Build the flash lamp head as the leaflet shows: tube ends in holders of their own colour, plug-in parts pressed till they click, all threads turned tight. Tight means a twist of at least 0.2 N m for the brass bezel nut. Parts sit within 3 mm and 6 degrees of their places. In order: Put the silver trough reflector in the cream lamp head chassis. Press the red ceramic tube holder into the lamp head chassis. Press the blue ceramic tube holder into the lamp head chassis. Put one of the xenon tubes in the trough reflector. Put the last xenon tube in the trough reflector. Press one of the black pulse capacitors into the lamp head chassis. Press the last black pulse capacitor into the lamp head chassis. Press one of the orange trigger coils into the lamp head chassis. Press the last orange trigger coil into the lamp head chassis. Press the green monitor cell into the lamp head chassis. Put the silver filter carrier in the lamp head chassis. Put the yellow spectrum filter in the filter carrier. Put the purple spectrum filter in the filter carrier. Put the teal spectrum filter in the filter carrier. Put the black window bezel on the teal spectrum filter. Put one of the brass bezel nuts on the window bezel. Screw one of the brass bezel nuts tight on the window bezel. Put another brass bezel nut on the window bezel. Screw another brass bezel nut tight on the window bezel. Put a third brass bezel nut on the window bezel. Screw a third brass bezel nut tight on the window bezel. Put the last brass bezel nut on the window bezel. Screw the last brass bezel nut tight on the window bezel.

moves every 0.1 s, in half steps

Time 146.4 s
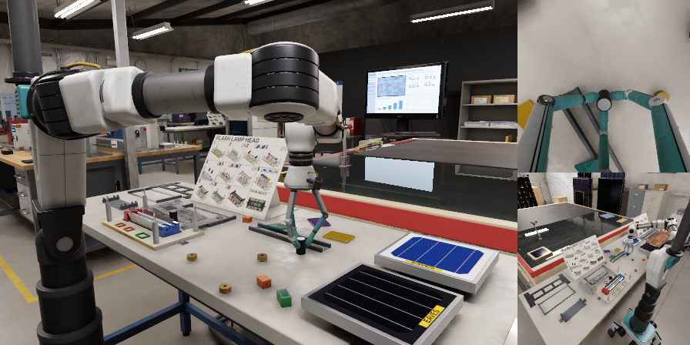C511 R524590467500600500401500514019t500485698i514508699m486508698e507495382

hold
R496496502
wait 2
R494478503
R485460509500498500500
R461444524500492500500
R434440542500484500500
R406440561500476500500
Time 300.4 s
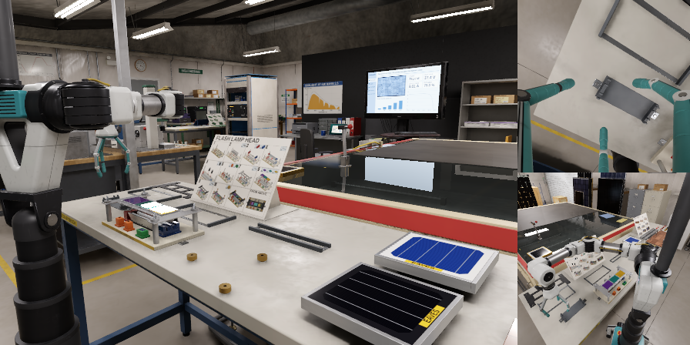C511 R343567613500600500572501430110t500438700i553531700m447530700e419499567

R498496500
R504488504
R515478510
R540476526502500502500
R566480543504500504500
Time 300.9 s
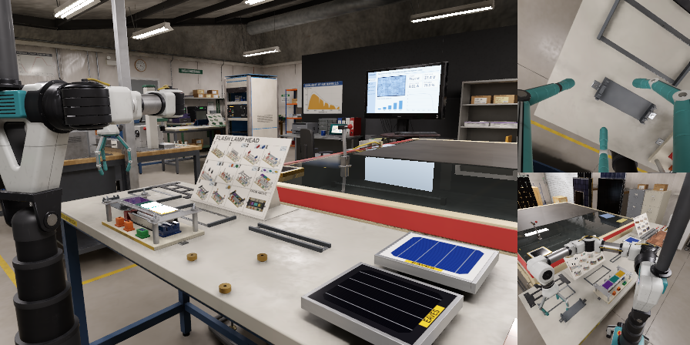C511 R345565614499600500572501430110t500438700i553531700m447530700e420498567

R594490562506502505500
R615498572506502505500
R627506579508502505500
R631512581507502507500
R630516583507502507500
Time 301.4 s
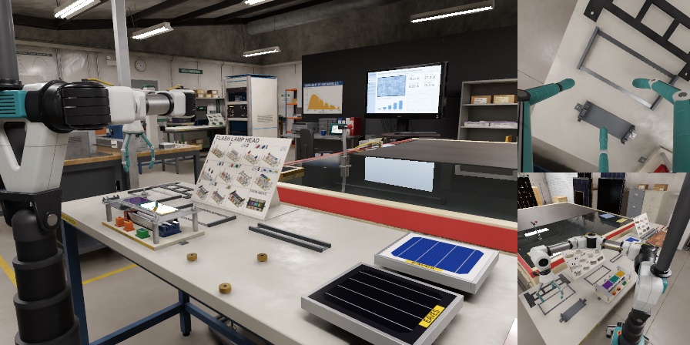C511 R364564627496600504571505430110t500438700i553531700m447530700e432499562

R630520583508502505500
R628524583508500505500
R627526581508500505500
R617530574508502505500
R602534564
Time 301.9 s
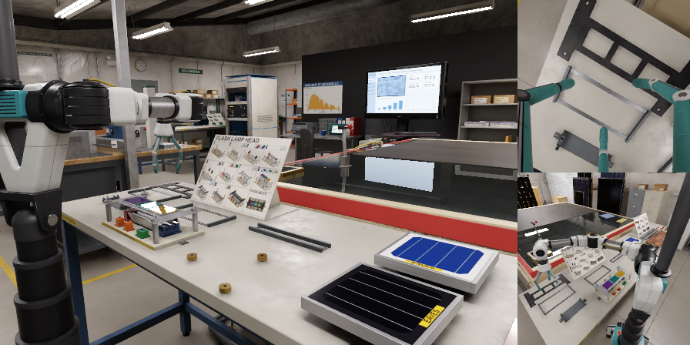C511 R392570646491599508570512430110t500438700i553531700m447530700e437503560

R574536547506502503500
R545534533
R521524516
hold
hold
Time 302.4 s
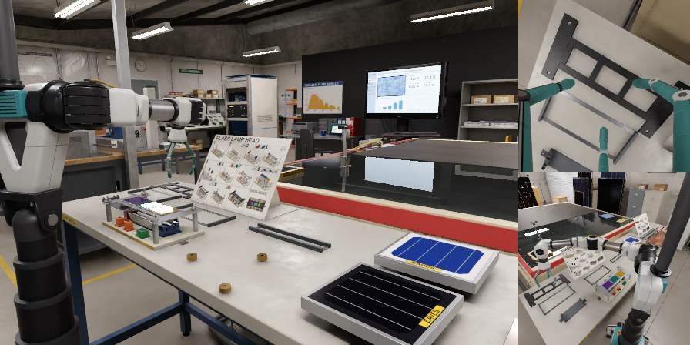C511 R402576653489599510569515429110t500438700i553531700m447530700e436506560

hold
hold
B500504500
B500516500
B500532499
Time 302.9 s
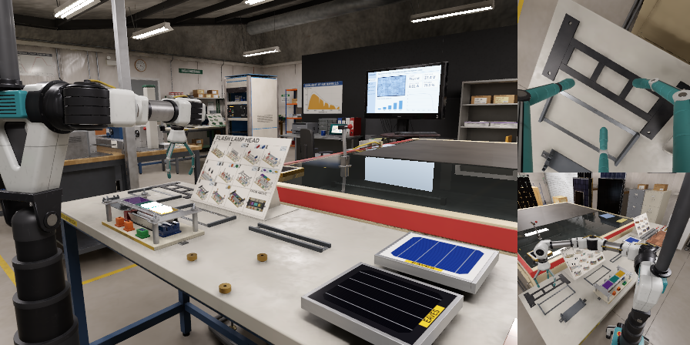C511 R400576654489599511569516429110t500438700i553531700m447530700e434506561

B500546499
B500553499
B500552499
B500542500
B500525500
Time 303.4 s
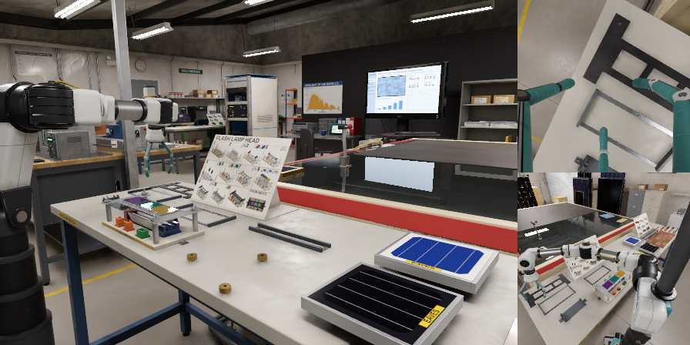C511 R372576663491599510569514429110t500438700i553531700m447530700e409506569

B500508500
hold
hold
hold
hold
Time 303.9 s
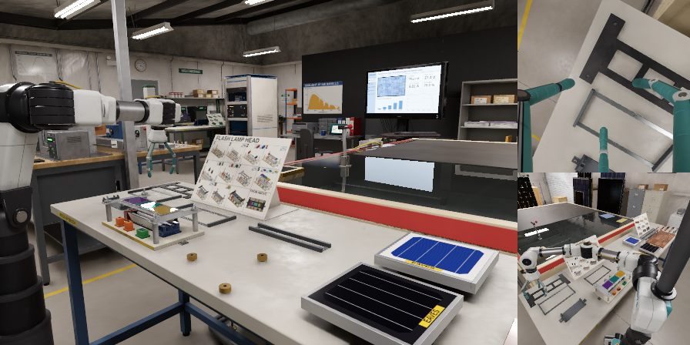C511 R377576662489599511569515429110t500438700i553531700m447530700e410506568

hold
hold
hold
hold
hold
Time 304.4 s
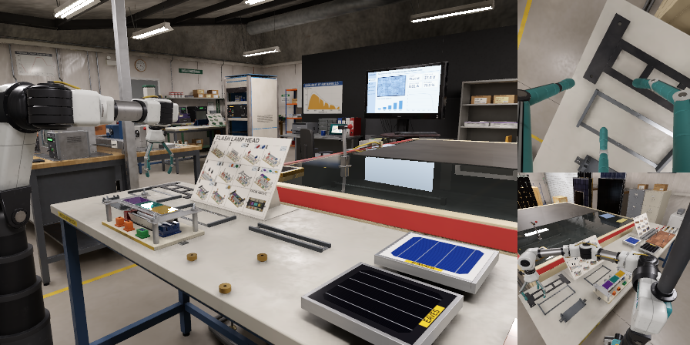C511 R375576663490599511569515429110t500438700i553531700m447530700e408506569

R516498498 B500500500
R534498497
R565498496
R589500495502500500500
R607500493
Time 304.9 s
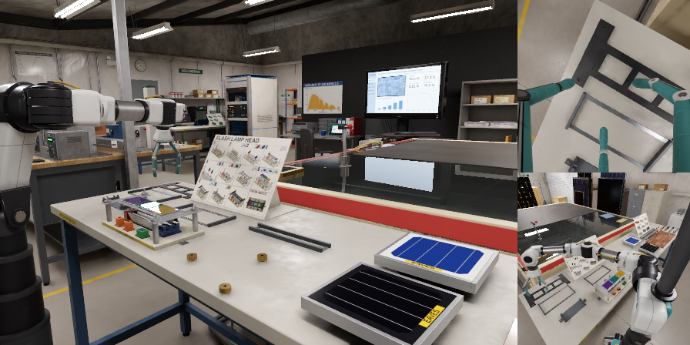C511 R385576663490599511569515429110t500438700i553531700m447530700e411506567

R609500493502498500500
R593498495
R569498497
R538498498
R516498498
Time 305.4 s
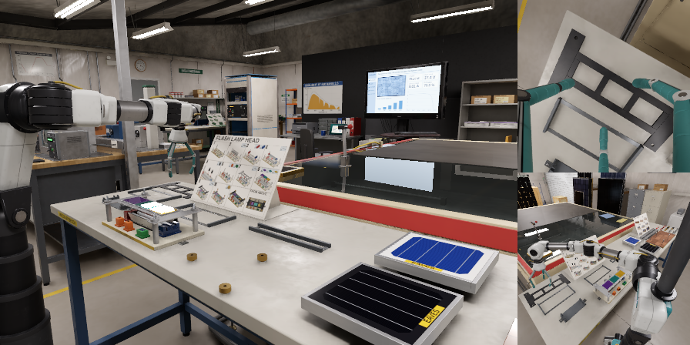C511 R401577662489599511570516430110t500438700i553531700m447530700e416506564

hold
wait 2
R496508498
R496520500
R494542499
R494558501
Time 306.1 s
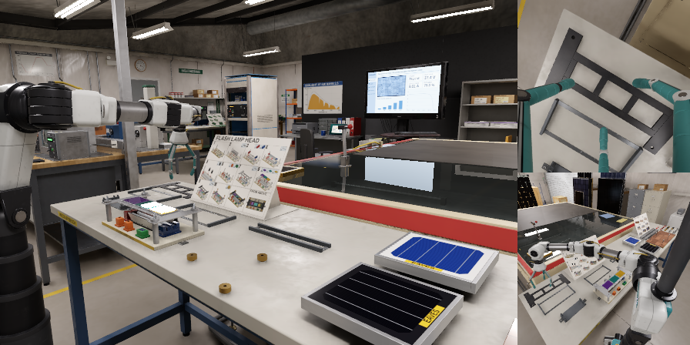C511 R401580662489599511570516430110t500438700i553531700m447530700e416508565

R494568501
R494570501
R496558502
R494544499
R496524500
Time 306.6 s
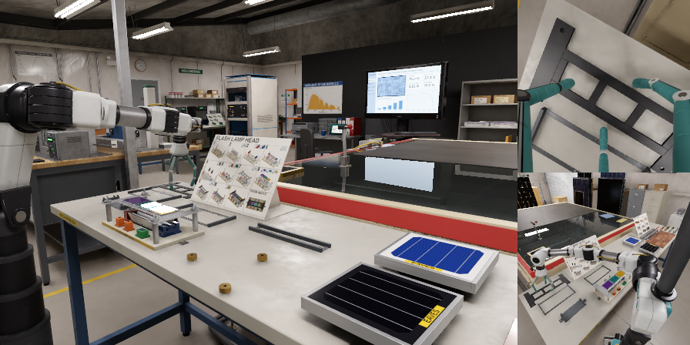C511 R401593663489599511570515430110t500438700i553531700m447530700e413514565

hold
R496502498
hold
hold
hold
R496502500m499501500
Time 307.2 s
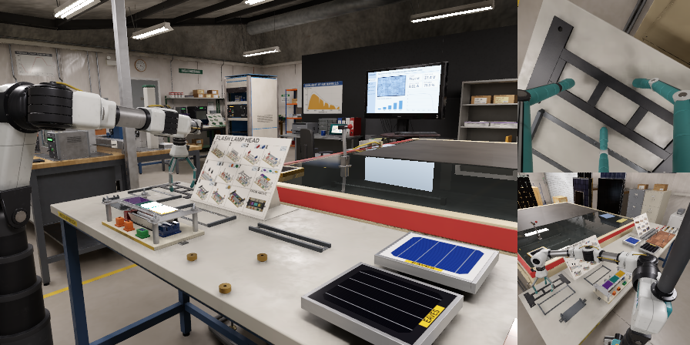C511 R401594663489599511570515430110t500438700i553531700m447531700e413515566

Rt500505500i496498500m504498500
Rt500510500i491495500m509495500
Rt500511500i490494500m510494500
Rt500511500i490494500m510494500
R498500498t500511500i490494500m503498500
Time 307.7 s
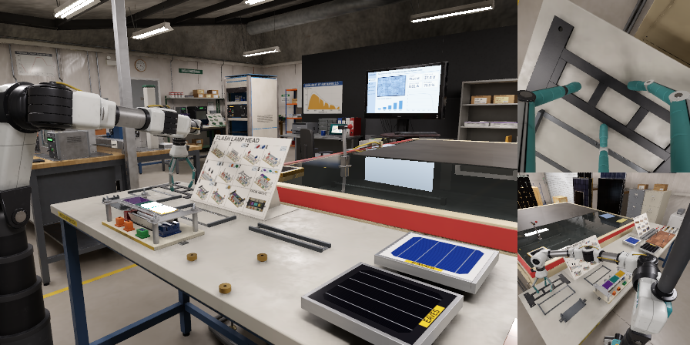C511 R400594663489599511570515430089t500452700i545525700m454526699e412515566

Rt500501500i497498500m504498500
Rt500502499i492496499m509495499
hold
Rt500507499i488494499m513493499
Rt500508499i487494499m514494499
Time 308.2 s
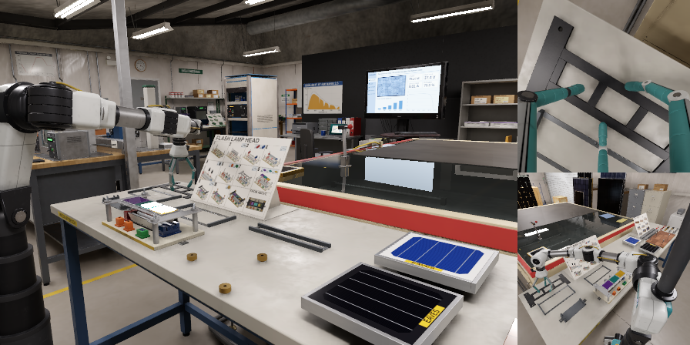C511 R401594663490599511570515430080t500458699i542522699m456523699e413515566

Rt500508499i486493499m515493499
Rt500505499i484494498m516493499
hold
Rt500501500m516495499
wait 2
Ri485496499m516496499
R496498500t500494502i493502501m508501501
R496494500i492502501m509501501
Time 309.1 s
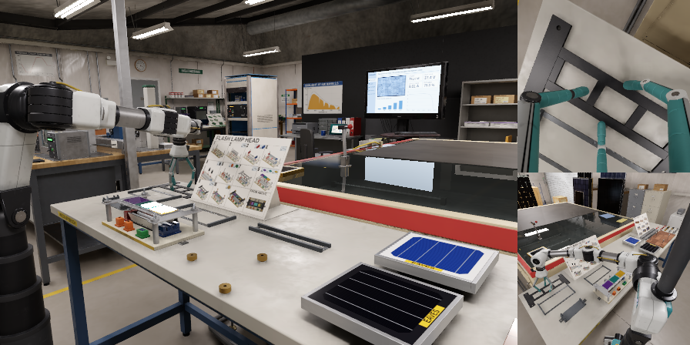C511 R401594663489599511570515430073t500465698i542519699m457520699e412515566

R496492498t500495501i490502500m511501500
R498488498i489501499m512500500
R500484496i487500499m513499499
R498478498i486499499m515498499
R496474498i485498498m516497498
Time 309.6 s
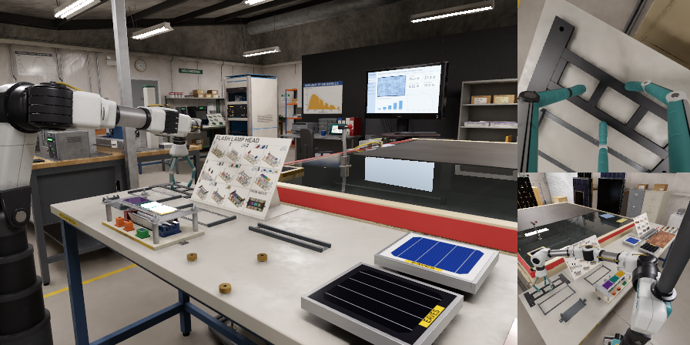C511 R401593663489599511570516430079t500459699i542523700m457523700e413514565

R496476498i484497498m518496498
R496480498i482497497m519496497
Ri481496497m520495497
Ri480496497m521495497
R498494498500500500500i478495497m522495497
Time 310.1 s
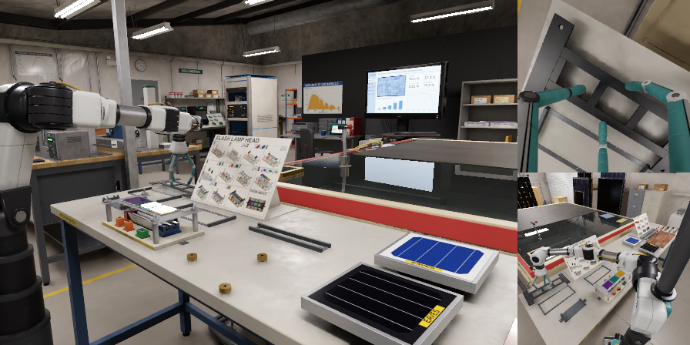C511 R400590663489599511570516430079t500459699i543523700m457523700e414513565

Ri477495496m524495496
Ri476494496m525494496
Ri474494495m526494495
Ri473494495m528494495
Ri472494495m529494495
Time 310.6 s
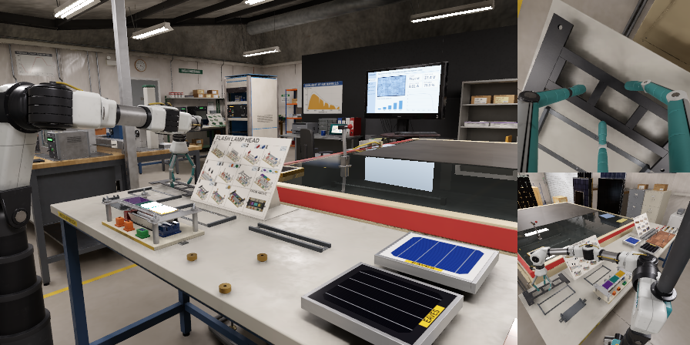C511 R401590663489599511570516430079t500459699i543522700m457522700e414513565

Ri470494495m530494495
Ri469494494m531494494
Ri468493494m532493494
Ri466493493m534493493
Ri465493493m535493493
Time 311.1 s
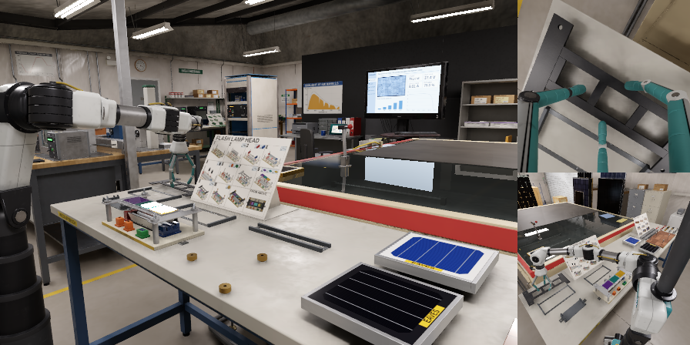C511 R401590663489599511570516430078t500459699i543522700m457522700e414513565

Ri464493492m536493492
Ri463493492m537493492
Ri461492492m539492492
Ri460492491m540492491
Ri459492491m541492491
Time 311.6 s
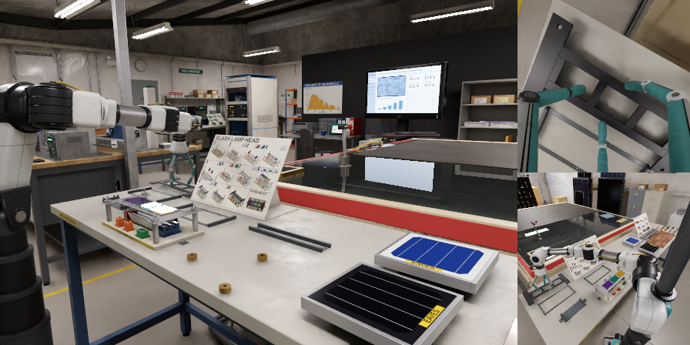C511 R401590663489599511570516430078t500459699i543522700m457522700e414513565

Ri458492490m542492490
Ri457492490m543492490
Ri456492490m544492490
Ri455491490
Ri454491489m545492489
Ri453491489m546492489
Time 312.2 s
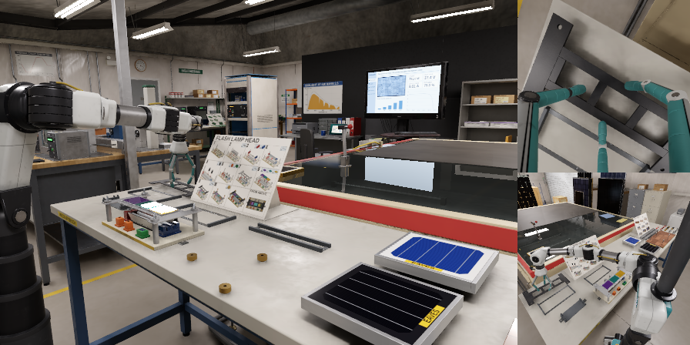C511 R401590663489599511570516430078t500459699i543522700m457522700e414513565

Ri452491489m547492489
Rm548492489
Ri451492489m549492489
hold
Ri451492489m549493489
Ri451493488
hold
Ri450493488m550493488
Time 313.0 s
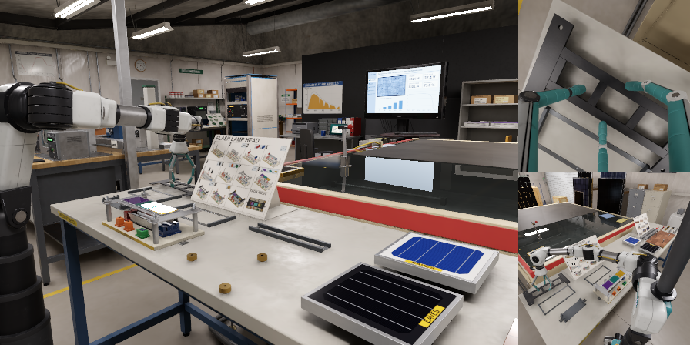C511 R401590663489599511570516430079t500459699i543523700m457522700e414513565

hold
Rm550494488
Ri450493488
Ri450494488
Rm550494488
Ri449494488m551494488
hold
Ri449494488m551494488
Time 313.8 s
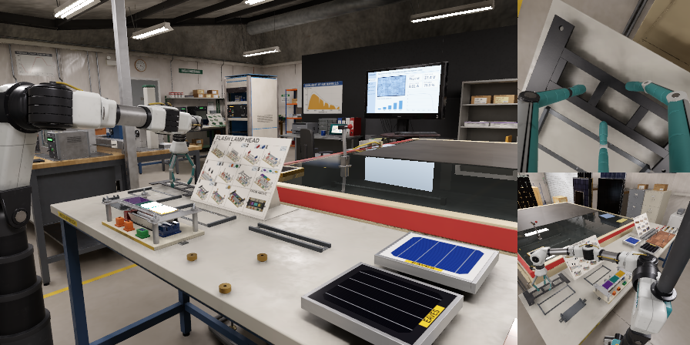C511 R401590663489599511570516430080t500459699i543524700m458524700e414513565

hold
hold
hold
hold
hold
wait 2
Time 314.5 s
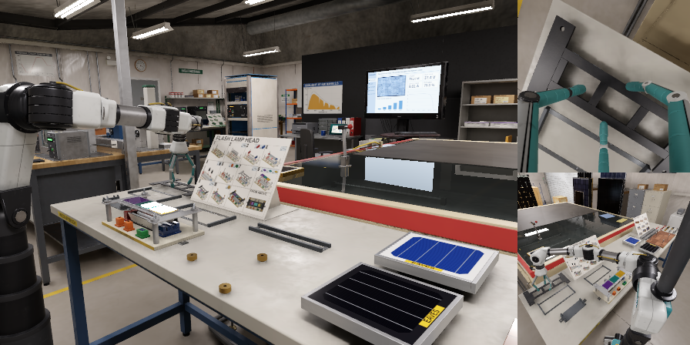C511 R401590663489599511570516430080t500459699i543525700m457524701e414513565

hold
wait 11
Rm551494488
hold
hold
hold
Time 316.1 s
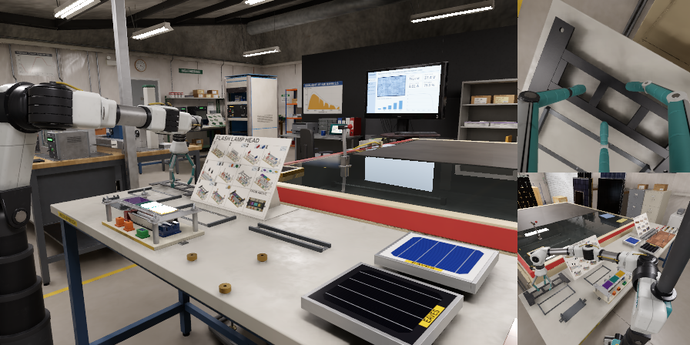C511 R401590663489599511570516430080t500459699i543524700m458526701e414513565

Ri449494488m551492488
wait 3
Ri449493488m551491488
hold
hold
Rm550491488
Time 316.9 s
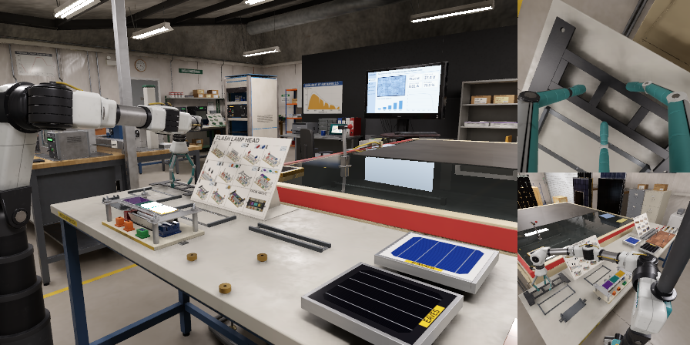C511 R401590663489599511570516430081t500459699i542525700m457526701e414513565

hold
hold
hold
hold
Ri449492488
Rm550490488
hold
hold
hold
hold
hold
Ri450492488
hold
hold
hold
Rm549490488
Rm549489488
hold
hold
hold
hold
hold
hold
Ri450491488
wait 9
R496488496
R495480493
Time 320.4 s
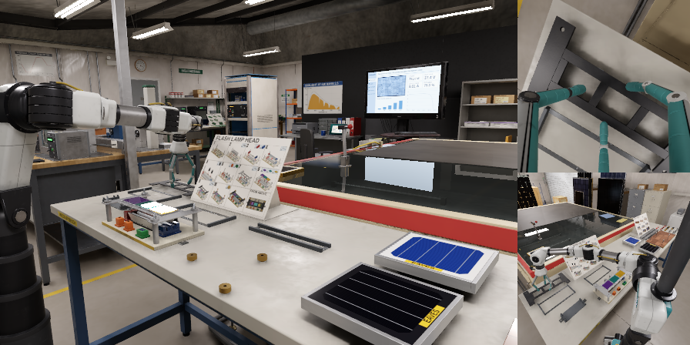C511 R401590663489599511570516430080t500459699i542525700m457525701e414513565

R485476486m549489488
R476478476
R465486464
R456490453500498500500
R451494449
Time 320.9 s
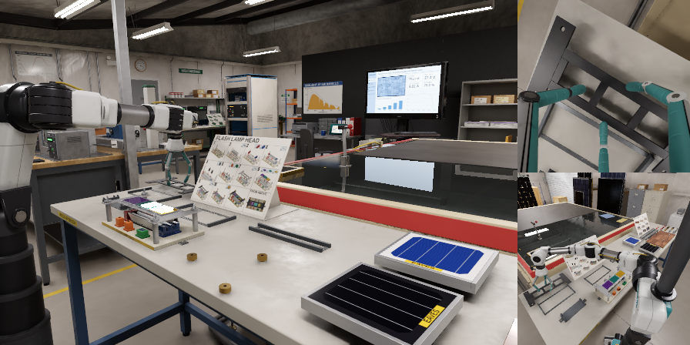C511 R396587659489599512570516430080t500459699i542525700m457525701e419512562

R447496445
R447496445
R447496445498498500500i451491488
R447496447
R447496447
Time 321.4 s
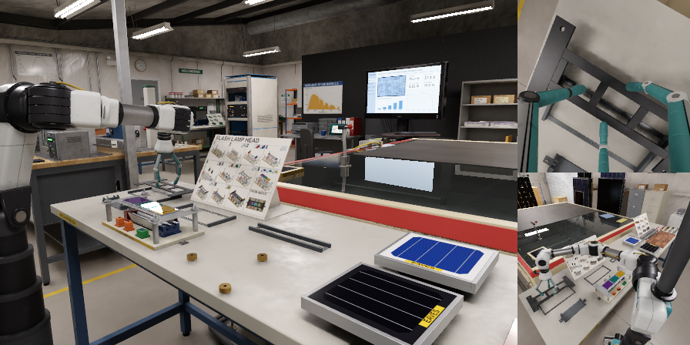C511 R386587648489599512570516431080t500459699i542525700m457525701e426512556

R447496447500498502500
R449496449500498502500
R454500453
R462506462498498500500
R474512473i451490488
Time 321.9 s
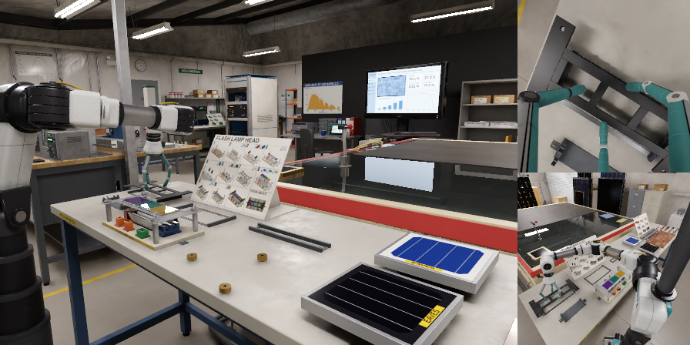C511 R377587639488599512571517432080t500459699i542525700m457525701e430513553

R483514484
R491512491m549490488
R494510495
R496504498
hold
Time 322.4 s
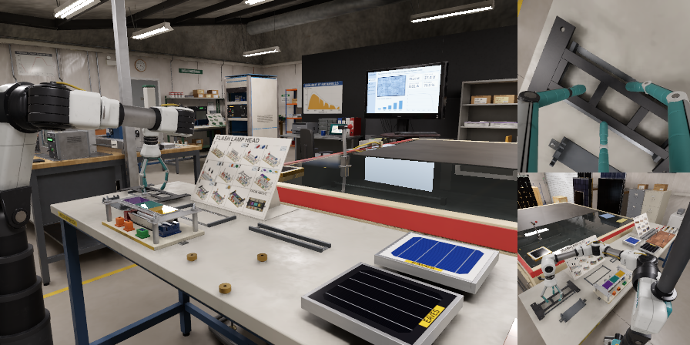C511 R375590637488599511571516432080t500459699i542525700m457525701e430514552

hold
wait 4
Rt500491500i457495490m543494490
Rt500486500i463498492m537497492
Rt500482500i468501494m531501494
Rt500487500i471502495m529502495
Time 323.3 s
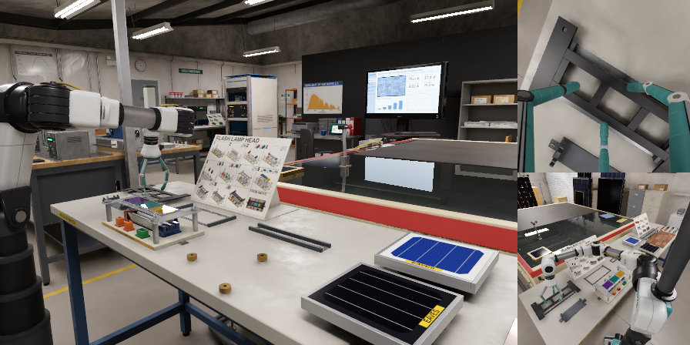C511 R375590637488599511571516432091t500445699i542528700m457527700e430514552

Ri474500496m527501495
Ri476499496m525499496
Ri478498497m523498496
Ri480498497m521498496
Ri482498497m519498497
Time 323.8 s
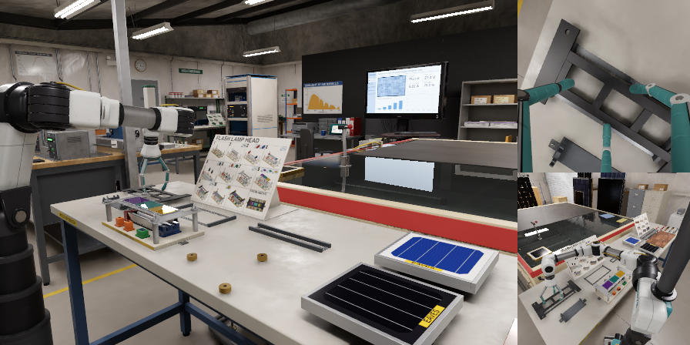C511 R375590637488599511571516432100t500438699i542532700m457532699e430514552

Ri484498498m518498498
Ri485498498m516497498
Ri487498498m514497498
Ri489498499m512497499
Ri491498499m509498499
Ri492497500m507498500
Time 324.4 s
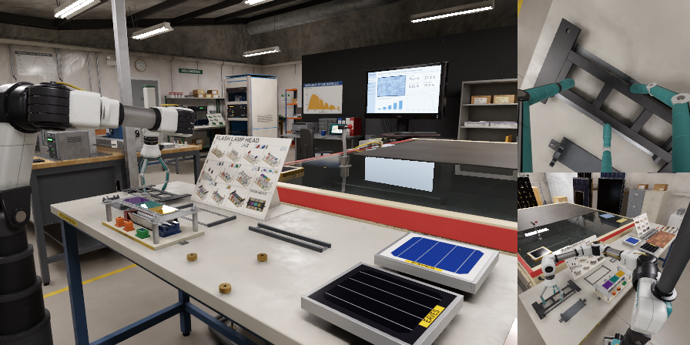C511 R375590637488599511571516432100t500438699i543533699m458532699e430514552

Ri494497500m505498500
Ri496497500m503498500
Ri499498500m501498500
Ri501498500m499498500
Ri505498500m494499500
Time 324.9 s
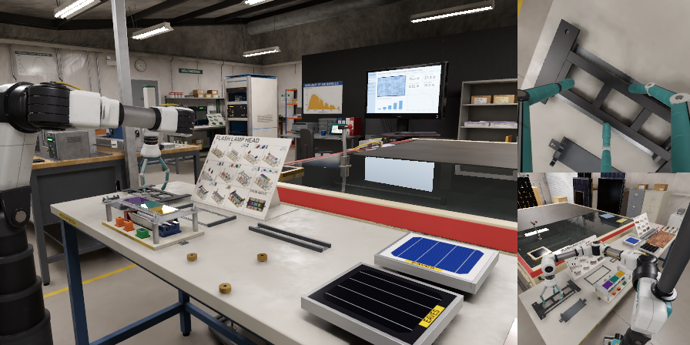C511 R375590637488599511571516432097t500438699i542530699m458530699e430514552

Ri510501500m490501500
Ri509502500m490501500
Ri506502500
Ri503501500
hold
hold
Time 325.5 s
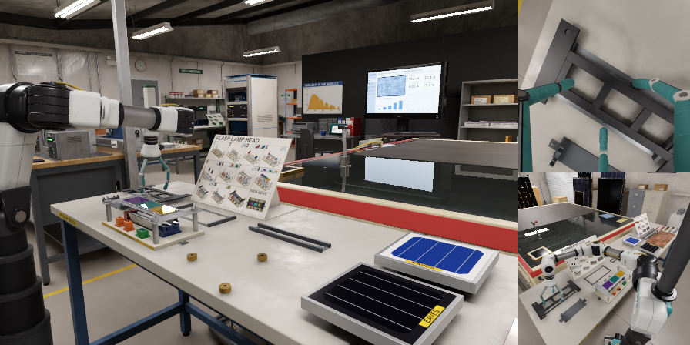C511 R375590637488599511571516432110t500438699i553531700m447530699e430514553

R500502496
R503508494
R507512491
R507514491
R505510490
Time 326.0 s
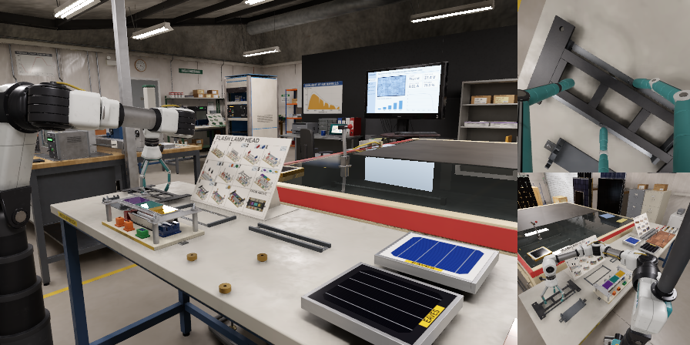C511 R377592636488599511571516432110t500438699i553531700m447530699e431515551

R503506494500502500500
hold
hold
hold
Rt500503500i498498500m503499500
Rt500509500i493496500m508496500
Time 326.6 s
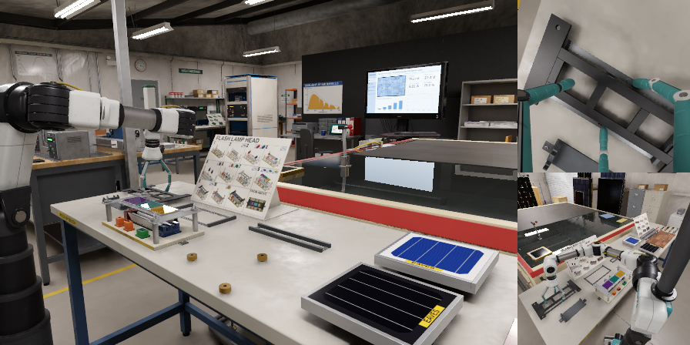C511 R377593636488599511571516431108t500440699i553530700m448530699e431516551

Rt500512500i490494500m511494500
Rt500512500i490494500m511494500
Rt500512500i497498500m500500501
Rt500502500i494498500m505497500
Rt500504499i486494499m513493499
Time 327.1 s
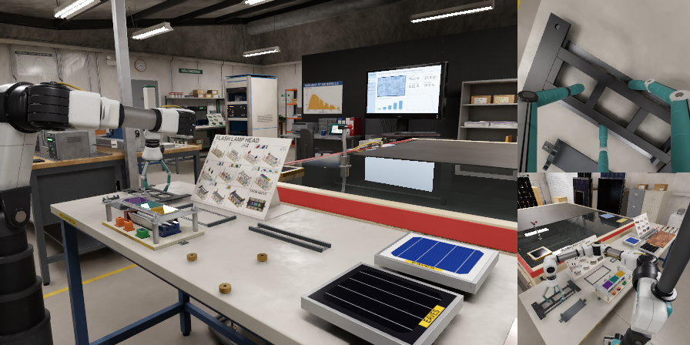C511 R377593636488599511571516431089t500455699i547526700m453526700e431516551

Rt500509498i478489497m522488497
Rt500512498i477488497m524488497
Rt500508499m523491497
R496496498
hold
Rt500499500i478495497m522495497
